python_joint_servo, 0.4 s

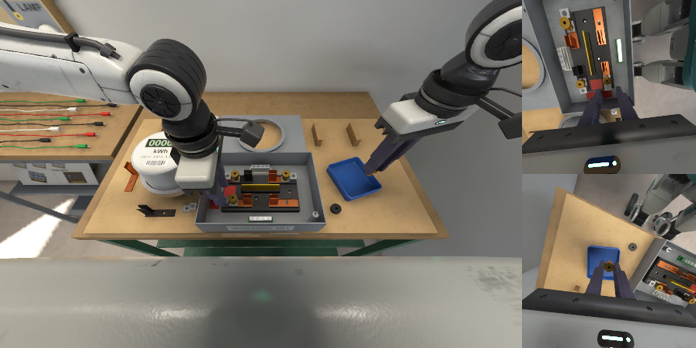R joints 114 64 -106 123 102 -89 -138, 373 -268 141, 1 0 -100, -27 96 0, 22. L joints 105 33 -99 127 99 -82 3, 322 92 112, 1 -1 -100, -100 -1 -1, 34. Torso joints 338. Base. Head 0 57. Camera 140 0 473, 54 0 -84, 0 -100 0
right.servo_j([1.983, 1.113, -1.844, 2.140, 1.772, -1.552, -2.413])
right.gripper.move(0.022)
left.servo_j([1.825, 0.571, -1.721, 2.213, 1.729, -1.428, 0.059])
left.gripper.move(0.034)
torso.move(0.338)
base.move(0.000, 0.000, 0.000)
head.move(-0.001, 1.002)

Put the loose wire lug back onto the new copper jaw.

right.servo_j([1.981, 1.113, -1.846, 2.140, 1.769, -1.550, -2.413])
right.gripper.move(0.000)
left.servo_j([1.818, 0.869, -1.785, 2.328, 1.671, -1.448, -0.128])
torso.move(0.339)
head.move(-0.002, 1.000)
